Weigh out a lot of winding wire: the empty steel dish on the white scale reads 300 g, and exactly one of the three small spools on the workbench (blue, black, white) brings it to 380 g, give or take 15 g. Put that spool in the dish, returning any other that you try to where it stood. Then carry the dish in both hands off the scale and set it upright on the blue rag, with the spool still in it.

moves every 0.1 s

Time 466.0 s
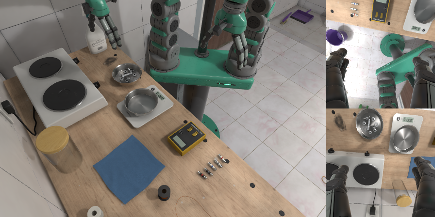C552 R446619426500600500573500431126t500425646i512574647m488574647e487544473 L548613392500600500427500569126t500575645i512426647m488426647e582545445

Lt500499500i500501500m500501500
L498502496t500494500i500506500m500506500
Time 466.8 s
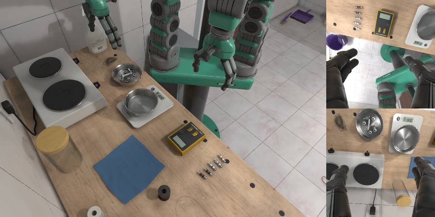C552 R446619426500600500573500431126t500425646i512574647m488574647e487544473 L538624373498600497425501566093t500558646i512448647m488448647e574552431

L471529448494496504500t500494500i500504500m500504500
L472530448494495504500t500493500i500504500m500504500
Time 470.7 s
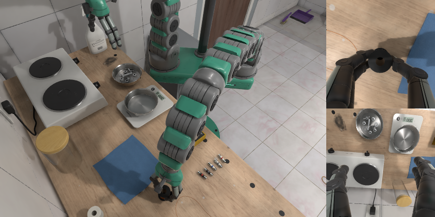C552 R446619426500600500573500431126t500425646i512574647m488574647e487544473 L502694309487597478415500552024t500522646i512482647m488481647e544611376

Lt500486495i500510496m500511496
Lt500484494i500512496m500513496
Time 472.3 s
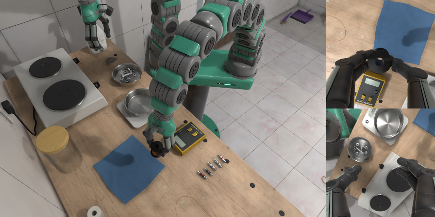C552 R443625427512599495475498403071t500453646i512541647m488541647e485547467 L496668337485596478417500556021t500520645i512482647m488482647e543585401

R496506502503536494500t500498500i500499500m500499500 L485494554501502500500
R497506501504535493500t500506499i500492499m500492499 L485498554501503500500
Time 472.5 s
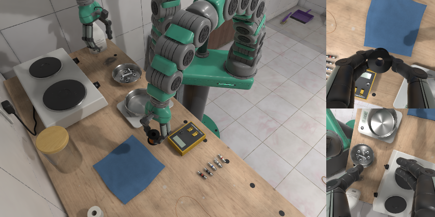C552 R442626427516598493445503417067t500455646i512539647m488539647e485548465 L492667351484596478419500558021t500520645i512482647m488482647e542581410

R497506501504535493500t500502500i500499500m500499500 L485497554501503499500
R497506501505535493500t500504500 L484498554501503499500
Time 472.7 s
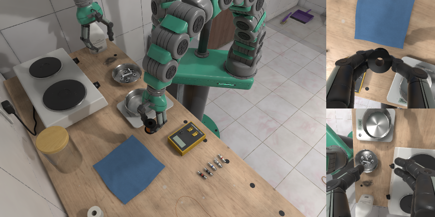C552 R442627427519598492426509433060t500459645i512536646m488536646e483549463 L488666362484596478420501560021t500520645i512482647m488482647e540578419

R497506501506536493500t500503500 L486498554501503500500
R497506501506536493500 L485499553501503500500e495490536
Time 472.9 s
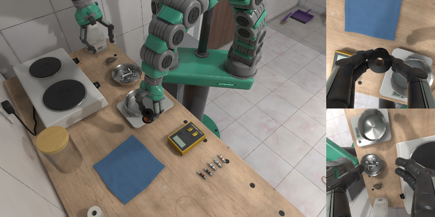C552 R441629428522597491412516456061t500460646i512538647m488538647e482550461 L486666374484596479421500561021t500520645i512482647m488482647e538575428

R497506501506535492500e490503498 L485501553501503499500
R497506501507534492500e486501504 L485502552501503499500
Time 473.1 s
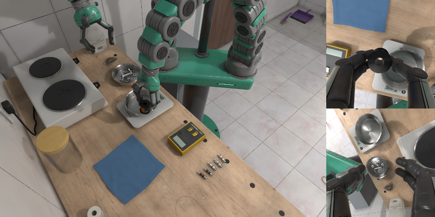C552 R441630428525596489405523480060t500461645i512538647m488538647e480551461 L482666385484596479422501563021t500520645i512482647m488482647e537574436

R497506502508533492500e487501504 L487504547
R498505502507532493500e488501504 L489508542501501500500
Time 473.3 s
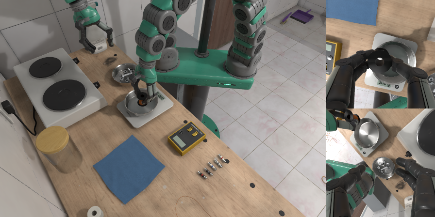C552 R440631428528595489404529505060t500461645i512538647m488538647e477551461 L480667394483596479423501564021t500520645i512482647m488482647e536573444

R498504501506527494500e490501505 L492510534
R498504501505522495500 L493510526
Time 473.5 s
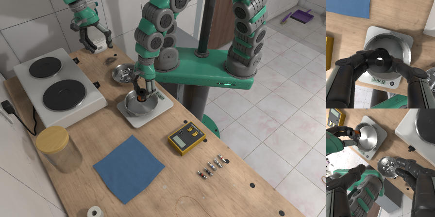C552 R440632428529595488407531520060t500461645i512538647m488538647e475551462 L479669400483596480423500564021t500520645i512482647m488482647e534573450

R498505501504516496500 L494509517
R498505501503510497500 L497507510
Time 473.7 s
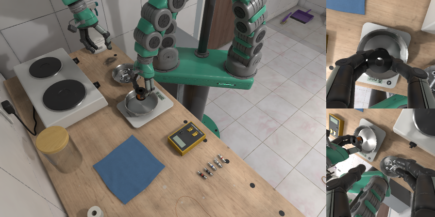C552 R439633429531594487412534534060t500461645i512538647m488538647e474552462 L477672404483596480423500564021t500520645i512482647m488482647e533574453

L499503505
R499501500 L500501502
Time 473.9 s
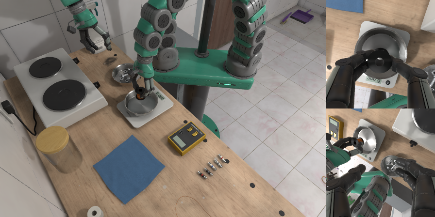C552 R439634429532594487413534536060t500461645i512538647m488538647e473552462 L477672405483597480423500564021t500520645i512482647m488482647e533575453

R500500500500500500500
hold
L500500500
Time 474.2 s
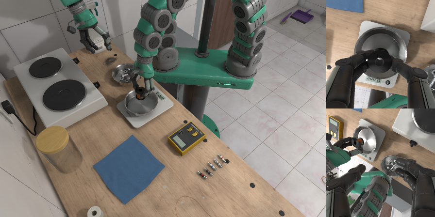C552 R439634429532594487413534536060t500461645i512538647m488538647e473553462 L477672405483597480423500564021t500520645i512482647m488482647e533575453

L500505500
L499511501
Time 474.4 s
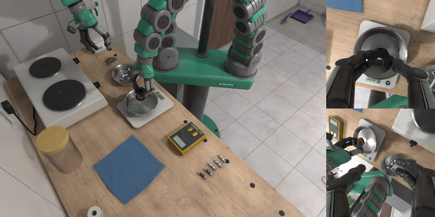C552 R439634429532594487413534536060t500461645i512538647m488538647e473553462 L477674405483597480423500564021t500520645i512482647m488482647e532575453

L499519501
L499524501
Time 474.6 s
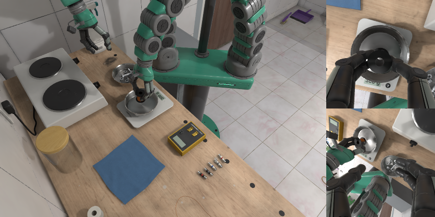C552 R439634429532594487413534536060t500461645i512538647m488538647e473553462 L476677405483597480423500564021t500520645i512482647m488482647e531577453

L499522501
L498516501
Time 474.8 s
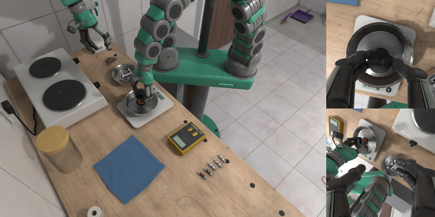C552 R439634429532594487413534536060t500461645i512538647m488538647e473553462 L476682406483597480423500564021t500520645i512482647m488482647e529579452

L499512501
L500510500
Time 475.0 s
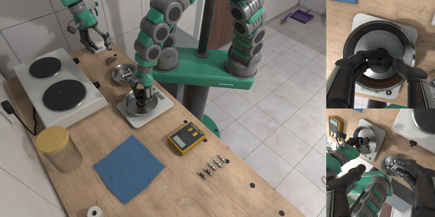C552 R439634429532594487413534536060t500461645i512538647m488538647e473553462 L476685406483597480423500564021t500520645i512482647m488482647e528581452

hold
hold
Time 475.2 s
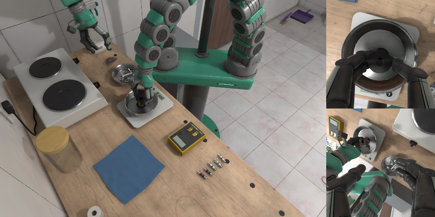C552 R439634429532594487413534536060t500461645i512538647m488538647e473553462 L476686406483597480423500564021t500520645i512482647m488482647e528581452

L500500500
hold
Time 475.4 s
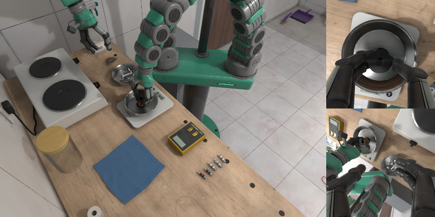C552 R439634429532594487413534536060t500461645i512538647m488538647e473553462 L476686406483597480423500564021t500520645i512482647m488482647e528581452

Lt500489496i500509497m500510497
Lt500496499i500503499m500503499
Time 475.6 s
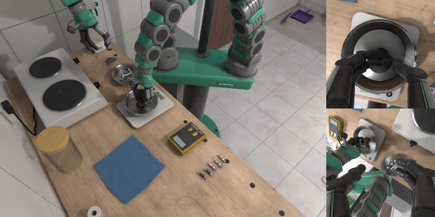C552 R439634429532594487413534536060t500461645i512538647m488538647e473553462 L476686406483597480423500564021t500520645i512482647m488482647e528582452

Lt500501500i500499500m500499500
Lt500501500i500499500m500499500
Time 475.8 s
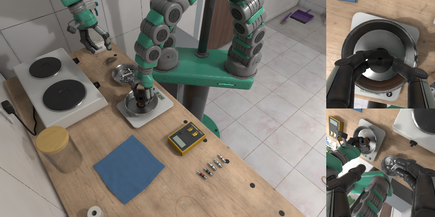C552 R439634429532594487413534536060t500461645i512538647m488538647e473553462 L476686406483597480423500564024t500521645i512481647m488480647e528581452

Lt500502500i500498500m500498500
Lt500502500i500498500m500498500
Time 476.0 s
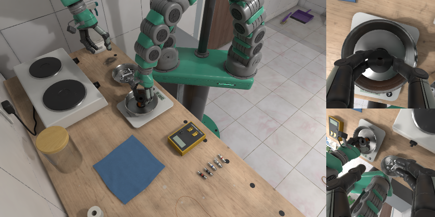C552 R439634429532594487413534536060t500461645i512538647m488538647e473553462 L476686406483597480423500564026t500522646i512480647m488479647e528582452

Lt500506500i500493500m500493500
Lt500512500i500489500m500489500
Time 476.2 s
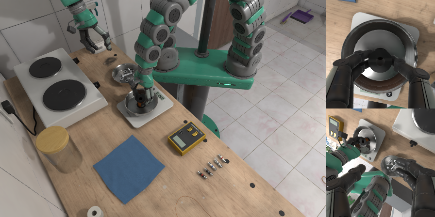C552 R439634429532594487413534536060t500461645i512538647m488538647e473553462 L476686406483597480423500564032t500525646i512477647m488476647e528581452

Lt500515500i500484500m500485500
Lm500488500
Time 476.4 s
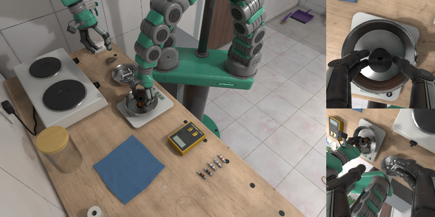C552 R439634429532594487413534536060t500461645i512538647m488538647e473553462 L476686406483597480423500564050t500535646i512468647m488468647e528581452

hold
hold
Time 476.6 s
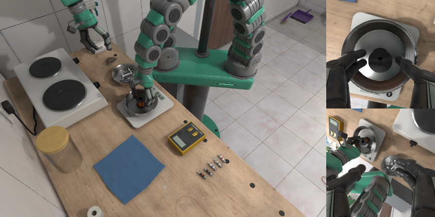C552 R439634429532594487413534536060t500461645i512538647m488538647e473553462 L476686406483597480423500564058t500538646i512463647m488463647e528581452

Li500498500
hold
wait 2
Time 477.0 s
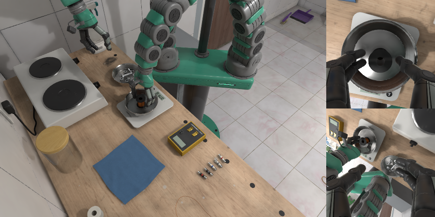C552 R439634429532594487413534536060t500461645i512538647m488538647e473553462 L476686406483597480423500564059t500539646i512462647m488463647e528581452

R501506498 L500495500
R503514496 L500489501
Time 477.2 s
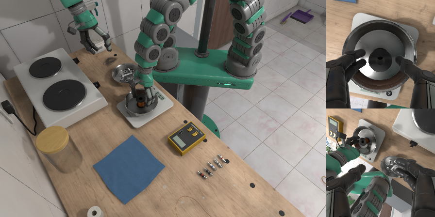C552 R439634428532594487413534536060t500461645i512538647m488538647e473553461 L476685406483597480423500564059t500539646i512462647m488463647e528581452

R506524493 L501480501
R508533489 L503473501501499501500
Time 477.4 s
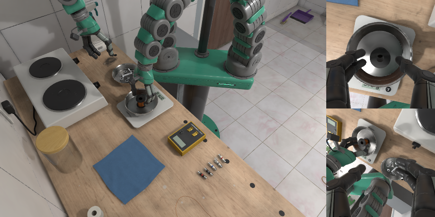C552 R441641426532594487413535536060t500461645i512538647m488538647e473555460 L477680406483597480423500564059t500539646i512462647m488463647e530579453

R509543485 L510467499505495505500
R513551483 L518467495509489510500
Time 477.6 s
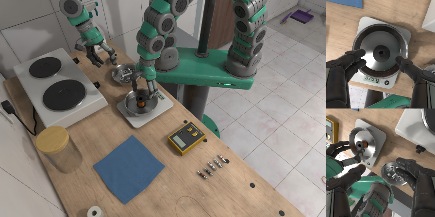C552 R443651423533594487414535536060t500461645i512538647m488538647e473558456 L479673406479596483420493560059t500539646i512462647m488463647e534575452

R516553482 L530482489512486513500
R519551482 L537503486513486513500
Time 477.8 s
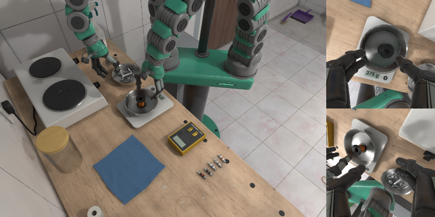C552 R447662419533594487414535536060t500461645i512538647m488538647e472562452 L486670403471595489416480550060t500539646i512462647m488463647e544570447

R521543484 L536514488512488510500
R522533487 L529513490510490507500
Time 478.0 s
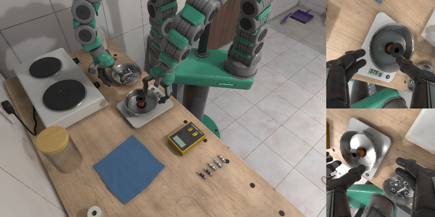C552 R450669417533594487414535536060t500461645i512538647m488538647e473566449 L491673401466594493414472543060t500539646i512462647m488463647e554570439

R518521490 L521511493506494504500
R514513494e512506493 L513507495503497502500
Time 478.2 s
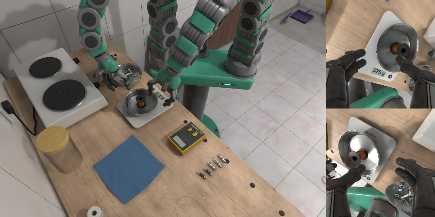C552 R455675414532594487413535536060t500461645i512538647m488538647e475568447 L496675400462592497413466537060t500539646i512462647m488463647e560571435

R507506497 L506504498
L502502499
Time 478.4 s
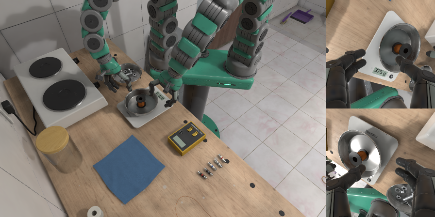C552 R456676414532594487413534536060t500461645i512538647m488538647e476569446 L497676399462592497413465536060t500539646i512462647m488463647e561571433

hold
hold
R501503500t500503500i500497500m500497500 L499503500t500497500i500503500m500503500
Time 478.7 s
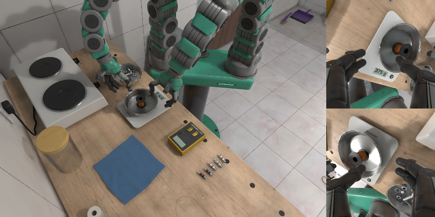C552 R456676414532594487413534536060t500461645i512538647m488538647e477569446 L497676399462592497413466536060t500539646i512462647m488463647e561571433

R503506500t500505500i500495500m500495500 L498507500t500495500i500505500m500505500
R505510499t500505500i500495500m500495500 L497511500t500495500
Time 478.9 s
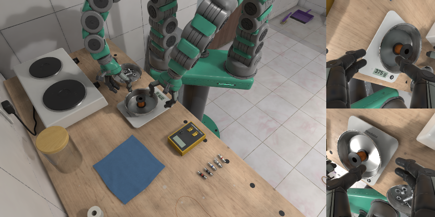C552 R456677414532594487413534536056t500463645i512536647m488536647e476570445 L497677399462593497413466536056t500537646i512464647m488464647e560572433

R505514498t500505500i500495500m500495500 L495514500t500495500i500505500m500506500
R506517497t500505500i500495500m500495500 L494517500t500495500i500505500m500506500
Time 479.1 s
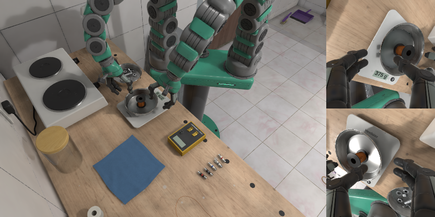C552 R458680413532594487413535536050t500466646i512533647m488533647e476571444 L496680399462593497413466536050t500534646i512467647m488467647e559574431

R506518497t500505500i500495500m500495500 L493518500t500495500i500505500m500506500
R506516498t500505500i500495500m500495500 L494515500t500495500i500506500m500506500
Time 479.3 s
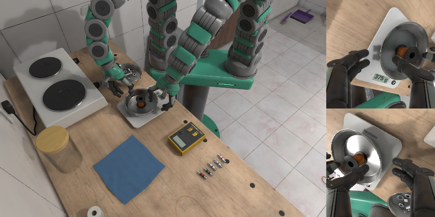C552 R459684412532594487413534536044t500469646i512530647m488530647e475573443 L495684399462593497413466536044t500531646i512470647m488471647e557576430

R505513499t500505500i500494500m500494500 L495512499t500495500i500506500m500507500
R503510499t500505500i500494500m500494500 L496509499t500495500i500506500m500507500
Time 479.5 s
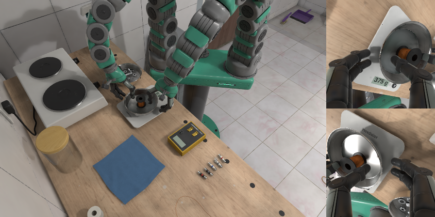C552 R460687412532594487413535536039t500472646i512528647m488528647e474574442 L493687399462593497413466536038t500528646i512473647m488474647e555578429

R502507499t500505500i500494500m500494500 L497507500t500495500i500506500m500507500
Rt500505500i500494500m500494500 L499504500t500495500i500506500m500507500
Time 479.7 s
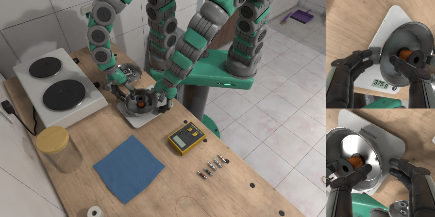C552 R460688412532594487413534536032t500475646i512524647m488524647e474575442 L493688399462593497413466536031t500525646i512476647m488478647e554579428

R501501500t500505500i500494500m500494500 L500502500t500495500i500506500m500507500
Rt500505500i500494500m500494500 Lt500495500i500506500m500507499
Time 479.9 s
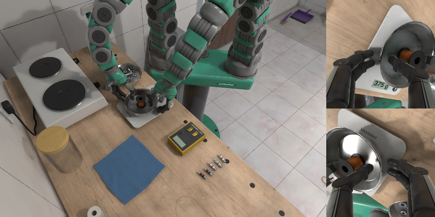C552 R461689412532594487413534536027t500477645i512521647m488521647e474575442 L493689399462593497413466536026t500523646i512479647m488481647e554579428

Rt500505500i500494500m500494500 Lt500495500i500506500m500507499
Rt500505500i500494500m500494500 Lt500495500i500506500m500506500
